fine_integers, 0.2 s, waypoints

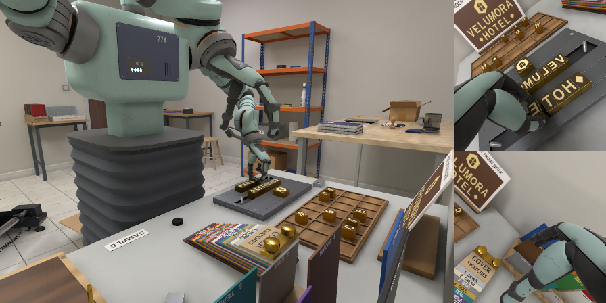R 467 -85 250, 0 0 -100, 100 0 0, 81, tips 13 -10 103, 18 89 104, 3 90 105. L 272 231 36, -10 -23 -97, -99 1 11, 11, tips 13 -23 104, 13 -56 105, 5 -37 53. Base. Camera 713 -421 303, -64 74 -22, 76 65 0
46744,-8544,25031,-22205,-22213,49,8060,1259,-1033,10330,1784,8898,10428,338,8962,10528,27158,23065,3552,20501,-20476,1326,1104,1291,-2301,10426,1255,-5580,10495,533,-3749,5328,0,0,0

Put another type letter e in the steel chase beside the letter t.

46743,-8546,25028,-22203,-22212,57,8060,1258,-1031,10331,1785,8896,10429,337,8961,10529,27255,23044,3402,20660,-20758,1873,0,1389,-3653,10031,1438,-4269,10124,532,-3707,5354,3,-4,0
